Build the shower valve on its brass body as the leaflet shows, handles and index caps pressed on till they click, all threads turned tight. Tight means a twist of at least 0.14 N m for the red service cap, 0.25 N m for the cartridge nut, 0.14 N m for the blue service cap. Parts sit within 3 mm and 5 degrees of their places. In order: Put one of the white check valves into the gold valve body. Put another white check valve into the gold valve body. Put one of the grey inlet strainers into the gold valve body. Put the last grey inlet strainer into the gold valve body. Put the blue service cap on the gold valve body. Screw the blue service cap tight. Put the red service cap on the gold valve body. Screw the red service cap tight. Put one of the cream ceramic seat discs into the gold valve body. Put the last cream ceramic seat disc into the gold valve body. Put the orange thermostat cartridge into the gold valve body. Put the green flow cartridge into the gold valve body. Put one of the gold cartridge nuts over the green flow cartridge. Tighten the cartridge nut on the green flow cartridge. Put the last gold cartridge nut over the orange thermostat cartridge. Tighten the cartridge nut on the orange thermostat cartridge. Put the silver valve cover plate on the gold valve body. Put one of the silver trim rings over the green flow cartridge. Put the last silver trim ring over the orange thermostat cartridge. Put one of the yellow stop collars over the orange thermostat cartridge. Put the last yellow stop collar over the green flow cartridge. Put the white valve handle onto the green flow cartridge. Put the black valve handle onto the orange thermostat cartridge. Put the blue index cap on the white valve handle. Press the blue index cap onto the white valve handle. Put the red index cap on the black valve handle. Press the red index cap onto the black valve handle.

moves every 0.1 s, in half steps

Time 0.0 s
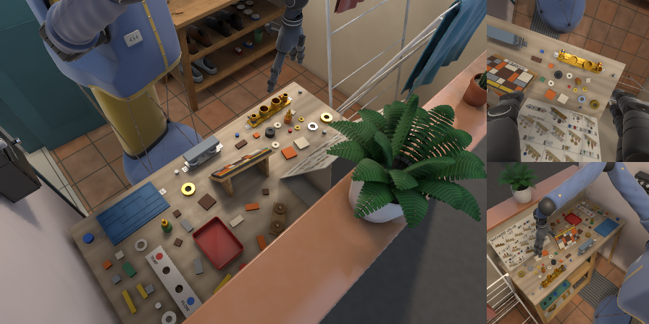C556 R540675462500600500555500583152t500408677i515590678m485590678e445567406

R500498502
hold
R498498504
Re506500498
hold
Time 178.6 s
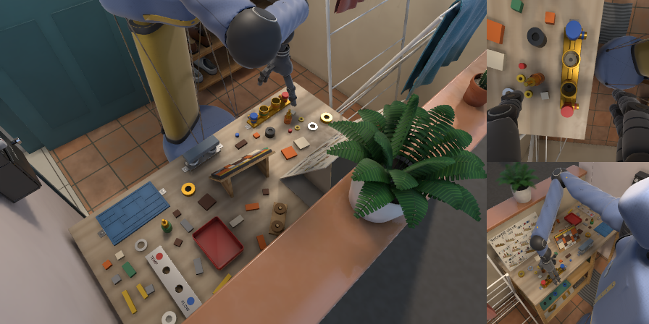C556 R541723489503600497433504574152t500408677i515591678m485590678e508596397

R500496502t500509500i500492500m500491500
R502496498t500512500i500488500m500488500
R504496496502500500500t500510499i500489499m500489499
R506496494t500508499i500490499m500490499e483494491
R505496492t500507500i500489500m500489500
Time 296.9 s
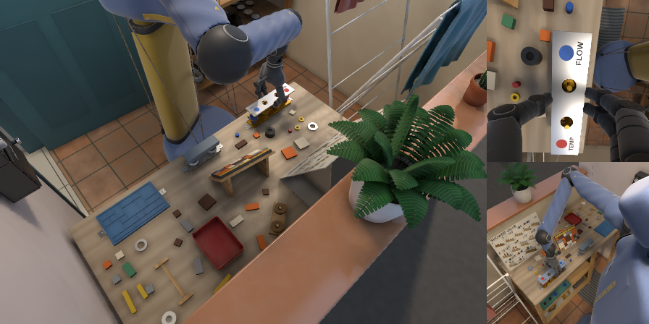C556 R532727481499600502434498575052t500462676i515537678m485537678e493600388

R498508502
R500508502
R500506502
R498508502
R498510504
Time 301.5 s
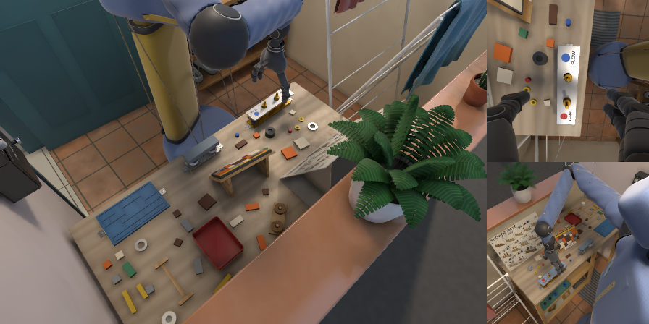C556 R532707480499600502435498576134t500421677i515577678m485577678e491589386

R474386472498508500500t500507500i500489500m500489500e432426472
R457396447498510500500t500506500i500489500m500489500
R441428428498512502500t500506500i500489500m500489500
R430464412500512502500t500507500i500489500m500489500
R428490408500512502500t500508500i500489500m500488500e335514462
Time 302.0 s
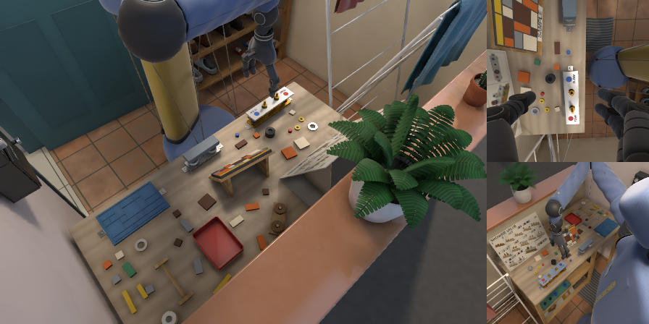C556 R518688462500600502442499582106t500431677i515560678m485560678e462578377

R428504406498512502500t500508500i500489500m500488500e336522470
R428512410498512500500t500509500i500489500m500488500e337532484
R428514410498512500500t500509500i500488496m500488494e335536495
R426514407498512500500t500509499i500488490m500488488e332536505
R426512405496512500500t500509500i500488485m500488483e334538513
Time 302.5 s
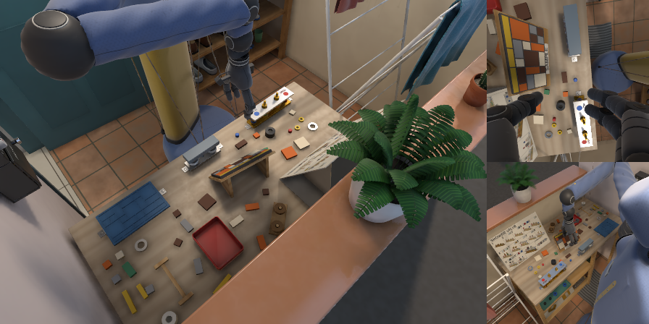C556 R499692436500600502451499587073t500445677i515541672m485539670e419585373

R426514407496512500500t500509499m500496493
R441512430498508500500t500512491i500496492m500497493
R465506456498504500500t500512487i500498496
R480504475496504502500t500512484
R483502479t500508495i500497498m500498498
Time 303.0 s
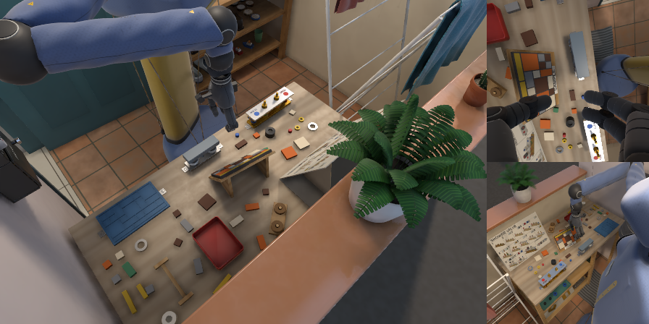C556 R488695421500600500457500590049t500463662i515534661m485534660e393592378

R481500479498504500500t500497504i500500499m500499500
R479500477t500499501m500500501
R478500475t500502497i500499500m500499500
R481500477500502500500t500507496i500495499m500495499
R472504464498506500500t500501496i500500501m500501500
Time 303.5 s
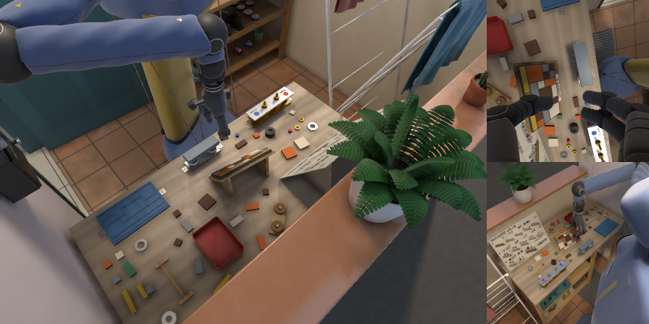C556 R483696414500600500459500591043t500466661i515532659m485531660e383594381

R448510433498510500500t500499497i500502500m500502500e414508534
R426514407498512500500
R417514397498512498500i500501500
R419514397498512498500
R419514397498512500500
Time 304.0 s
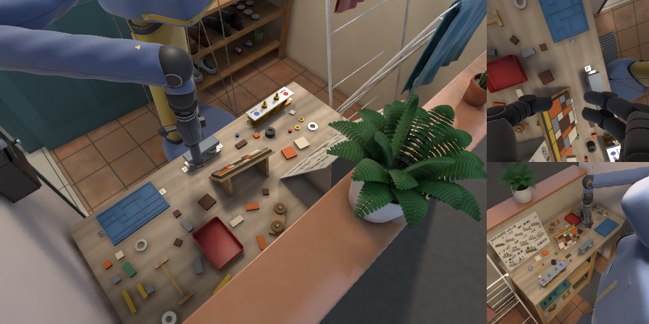C556 R464700389501600500469500595047t500464659i515534660m485534660e359597392

R423514399496512500500e433508542
R421516397496514500500e440512540
R421514397496514500500e450510535
R421512397496512500500e462504529
R421514397496512500500e471502522
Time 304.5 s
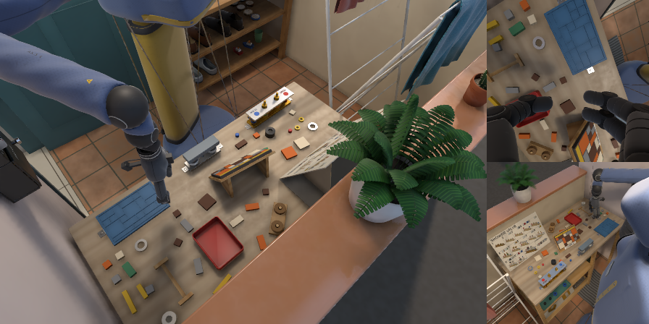C556 R443705360501600499480501598047t500464659i515534660m485534660e345598401

R423516399496512500500e481504515
R425526401496514500500e487502511
R430542404496514500500e498504502
R435564416496512500500e508504494
R449588431496512500500e523504482
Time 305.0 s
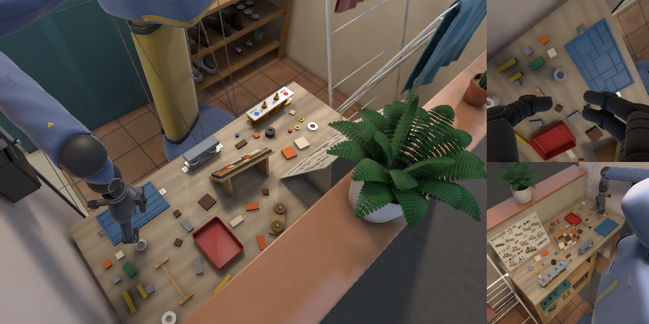C556 R424717335500600499491501600047t500464659i515534660m485534660e342599403

R465602452496512500500e529506478
R482602473494510500500e533508476
R491592491496508500500
R500568498
R500548502
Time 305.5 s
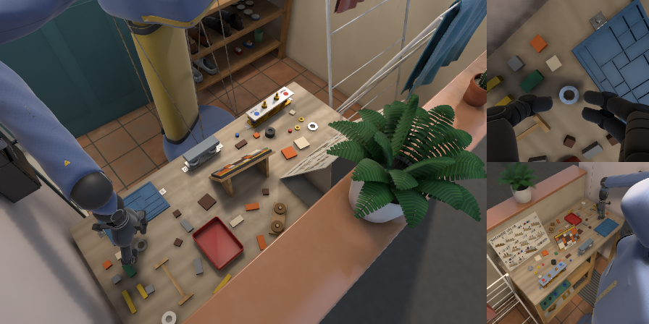C556 R420741329500600498499502600047t500464659i515534660m485534660e350600398

R500530504
R500516504
R502506504
hold
hold
hold
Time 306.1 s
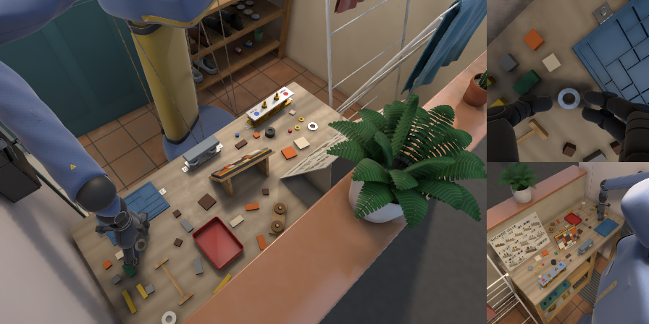C556 R420745330500600497498503600047t500464659i515534660m485534660e352600397

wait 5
R500498502
R502502502498500500500
R502506502
R500508502
R500508502
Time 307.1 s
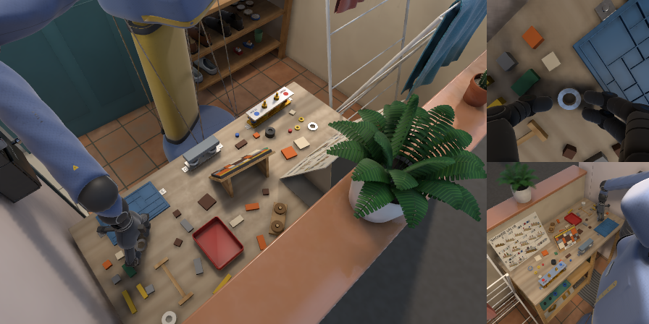C556 R421746329500600496498504600047t500464659i515534660m485534660e353600396

R498508502
R498508502
R498508502
R500506502
R500506502
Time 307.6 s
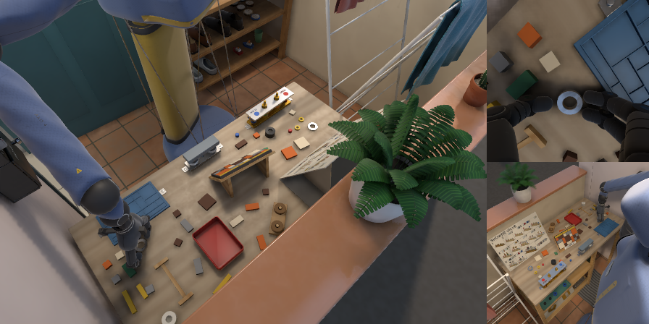C556 R420749329500600496498504600047t500464659i515534660m485534660e354600395

R500496502
Ri500501501m500500501
hold
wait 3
Rt500503500i500496500m500496500
R498496504t500511500i500488500m500488500
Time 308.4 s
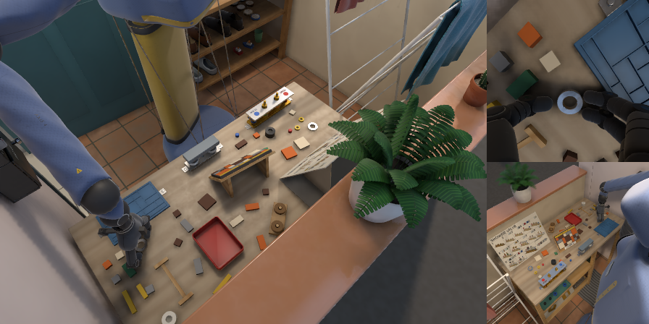C556 R421749329500600496498504600046t500465659i515533660m485533660e355600395

Rm500488500
Rt500501500i500501500m500501500
Rt500501499i500501499m500501499
Rt500503497i500499498m500500498
Rt500504498i500497499m500497499
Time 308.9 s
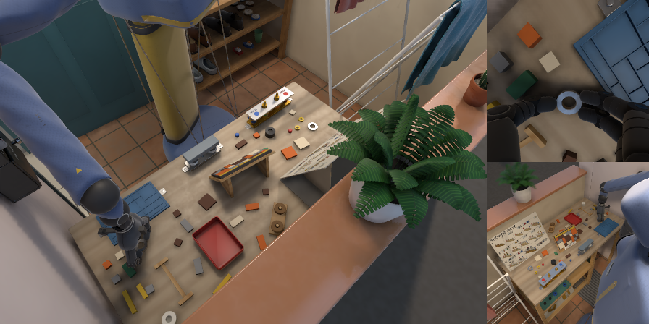C556 R420749329500600496498504600033t500472658i515528660m485528660e354600395

R500498502t500504499i500497499m500497499
R500500502
hold
Ri500497499
Rm500497499
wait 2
R498476504
R503448508
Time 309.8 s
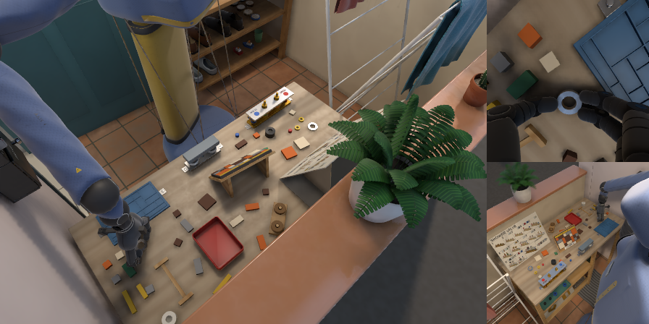C556 R420748329500600496498504600032t500473658i515527659m485527659e353600396

R516416525500496500500e467498522
R533402548498492500500e465502524
R555422579498488500500e479502515
R575454603500484500500e500496500
R584478615500484502500e513496489
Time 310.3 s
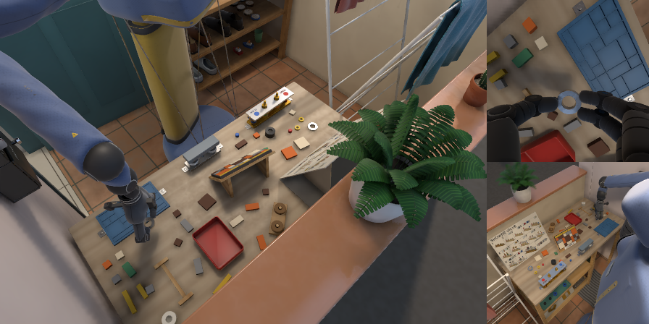C556 R431729345501600494490506599031t500473658i515527659m485527659e345599401

R585484613500484502500e523498482
R586486615500484500500e531498478
R584486615500484500500e536498474
R582486617500484500500e548502469
R586484617500484498500e556496464
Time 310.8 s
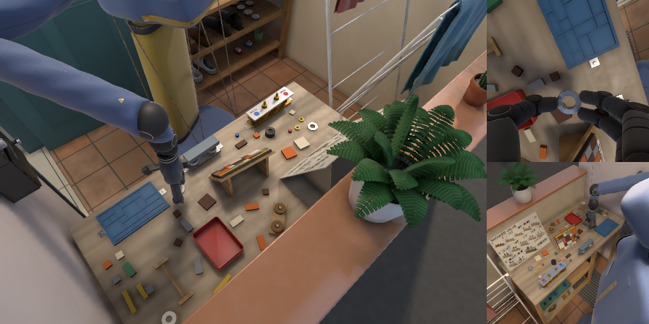C556 R453726374501600492476508597031t500473658i515527659m485527659e353599396

R586484617502484498500e568494460
R584484615502484500500e579496455
R584484615500484500500e593496452
R581484613500484500500
R582486617500484500500
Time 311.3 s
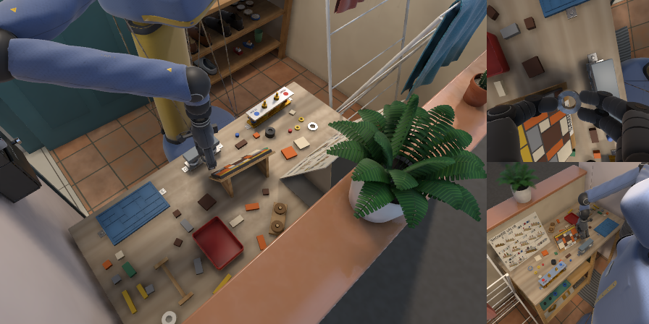C556 R475722404503600491462509592031t500473658i515527659m485527659e377597383

R580486615500484500500
R577484609500486498500
R575484603500486498500e640492469
R570486598500486500500
R568486592500486500500
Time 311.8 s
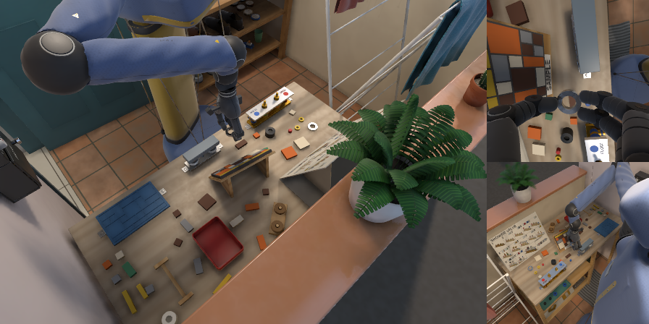C556 R496719432505599491451510586031t500473658i515527659m485527659e417595373

R566488592500488500500
R564486590500488498500
R564486594500488498500
R564488592500488500500
R566488592500488500500
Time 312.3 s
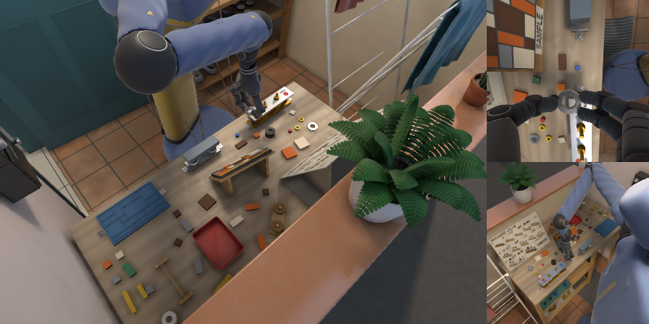C556 R513717456506599491441511580031t500473658i515527659m485527659e460595376

R566494590500486498500e641502541
R560514584498486498500
R549532571500490500500
R529542546500494500500e564518530
R509546519e525518514
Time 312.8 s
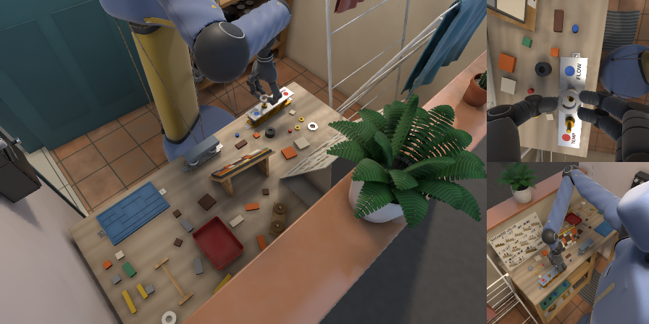C556 R527722476507599490434512574031t500473658i515527659m485527659e493598388

R500534506
R498524502
R500508502
hold
hold
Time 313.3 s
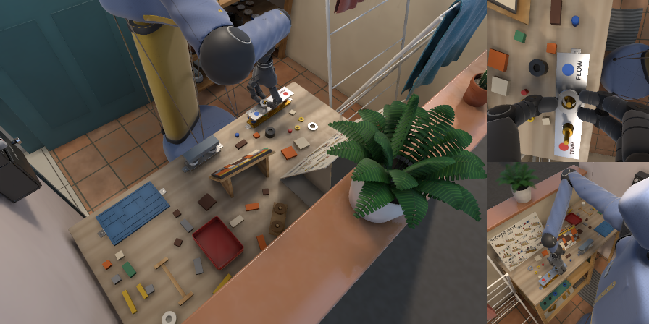C556 R528728476508599491434512574031t500473658i515527659m485527659e494602389

hold
hold
R498498502
hold
R498500502
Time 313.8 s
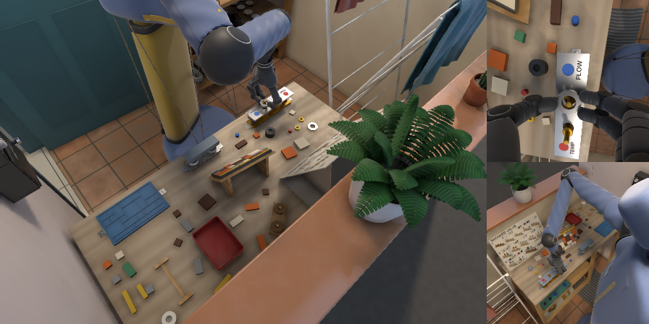C556 R528728476508599491434512574031t500473658i515527659m485527659e494602388

hold
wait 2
R496496504
hold
R496498504500500498500
R496500504
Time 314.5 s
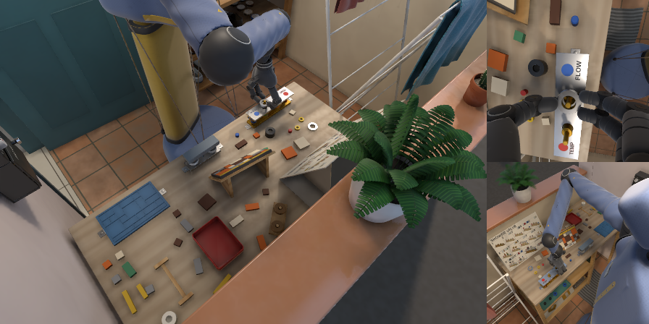C556 R527729476508599491434512574031t500473658i515527659m485527659e494602388

R496504502
R498508502
R500510502
R500508502
R498510502
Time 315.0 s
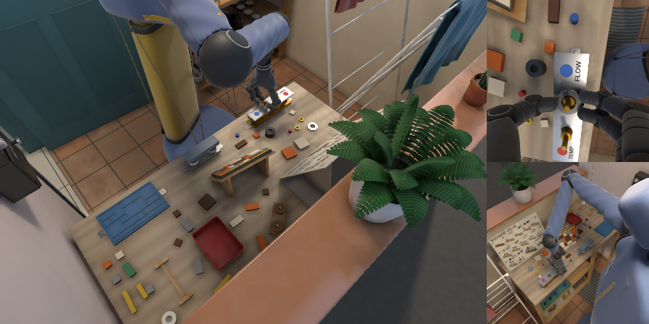C556 R527731476509599491434513574031t500473658i515526659m485527659e493604388

R498510502
R498510502
R498508502
R498496502
hold
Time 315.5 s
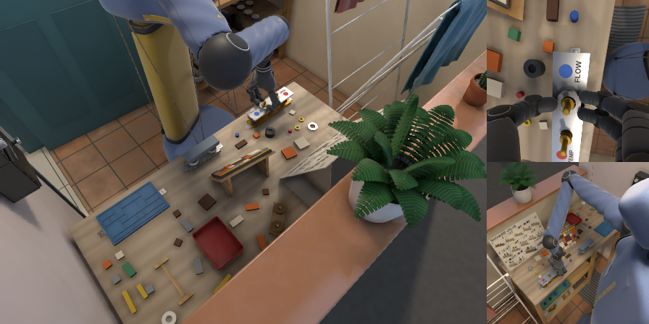C556 R527733476509599491434513574031t500473658i515526659m485527659e493605388

hold
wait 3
Ri500498500
R498496504t500501500i500499500m500499500
Rt500499500i500501500m500501500
R500494502t500498500i500502500m500502500
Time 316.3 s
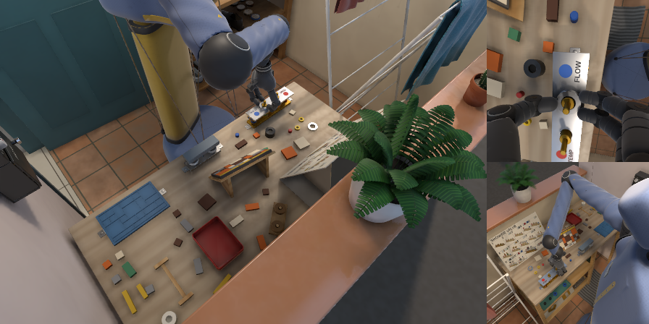C556 R527732476509599491434513574032t500473658i515526659m485527659e493605388

R500480502t500496500i500504500m500504500
R504462502500502500500t500496500i500504500m500504500
R524444496500510500500t500494500i500506500m500505500
R547438489502522502500e502442498
R571458483502536504500
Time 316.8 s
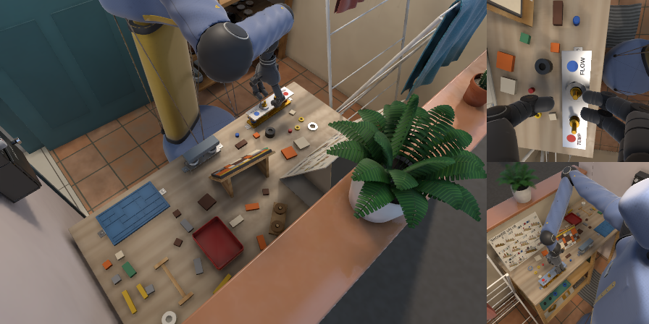C556 R532722475508599491439512579044t500466658i515533660m485533659e494597388

R589488478502548504500
R593514476504554502500
R593526474504556502500m500501500e531486516
R589532476504556500500e535490520
R591532478504554498500e529514520
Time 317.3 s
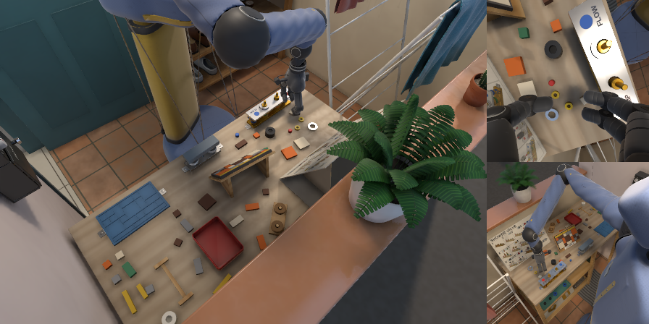C556 R556726468501600493483507598047t500465658i515534660m485534659e503593393

R585540479504554498500e521536515
R583540477504554498500e521534515
R569546480504546498500
R559544484502536498500
R539540489500520498500e507550510
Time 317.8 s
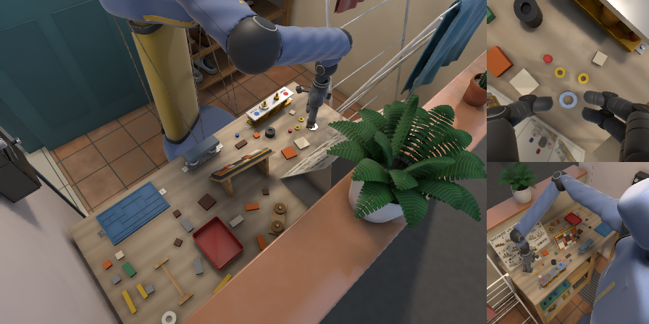C556 R576738463498600497526504596047t500465658i515534660m485534659e509602397

R522534495
R506526500
R500516502
R498508502500500498500
hold
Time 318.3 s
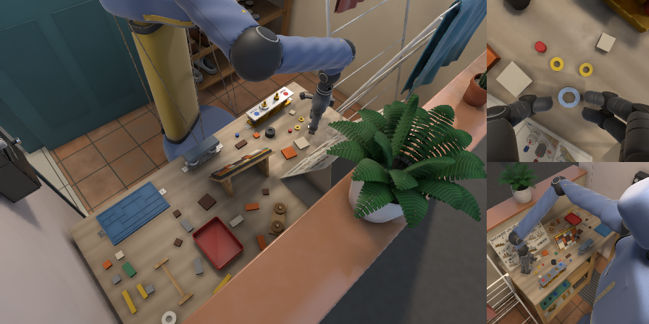C556 R580744462499600497529503596047t500465658i515534660m485534659e510608399

hold
hold
hold
R498504502
R498512502
R498516502
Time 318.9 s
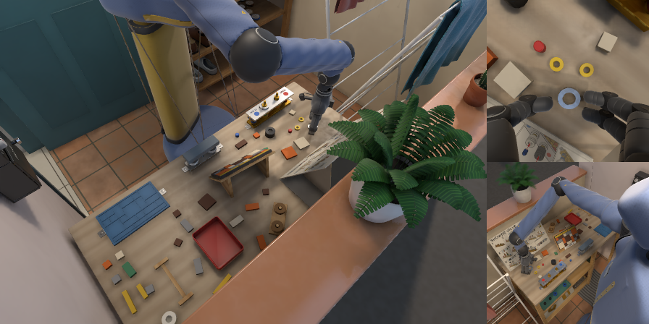C556 R579746462499600497529503596047t500465658i515534660m485534659e510610399

R498516502t500503500i500496500m500496500
R498514502t500511500i500489500m500488500
R500510502i500489500
R500504502t500501500i500501500m500501500
R500502502t500500499i500502500m500501500
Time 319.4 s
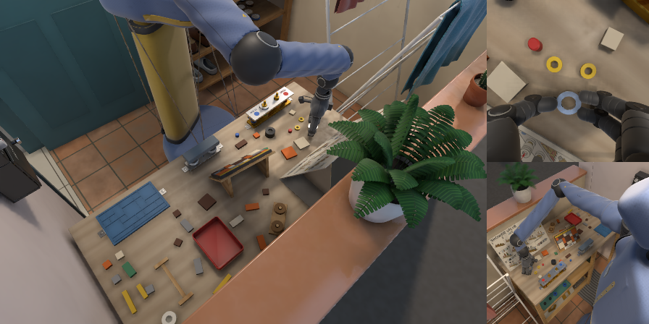C556 R579749462499600497529503596032t500472659i515526660m485527660e510612399

Rt500502498i500500499m500500499
Rt500503499
R498500500t500503499i500497499m500497499
Rt500503500m500497500
hold
Ri500497500
R498496500t500503499
R496482502
